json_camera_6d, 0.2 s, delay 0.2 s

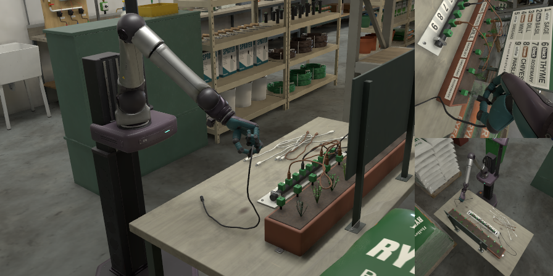R 144 56 1411, 18 90 -40, 95 -6 29, 0, tips 18 36 105, 18 58 108, 7 45 63, -10 43 56, -22 42 50. Base. Camera 845, -6 -92 -38
{"arm": {"position": [0.144, 0.056, 1.411], "rotation": [-0.241, 0.436, 0.867, 0.955, -0.056, 0.293], "gripper": 0.000, "thumb": [0.018, 0.036, 0.105], "index": [0.018, 0.058, 0.108], "middle": [0.007, 0.045, 0.063], "ring": [-0.010, 0.043, 0.056], "little": [-0.022, 0.042, 0.050]}, "base": [0.000, 0.000, 0.000]}

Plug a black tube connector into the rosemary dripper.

{"arm": {"position": [0.214, 0.081, 1.352], "rotation": [-0.203, 0.653, 0.729, 0.884, -0.198, 0.424], "gripper": 0.000, "thumb": [0.020, 0.052, 0.095], "index": [0.022, 0.041, 0.097], "middle": [0.007, 0.045, 0.063], "ring": [-0.010, 0.042, 0.056], "little": [-0.021, 0.041, 0.051]}, "base": [0.000, 0.000, 0.000]}
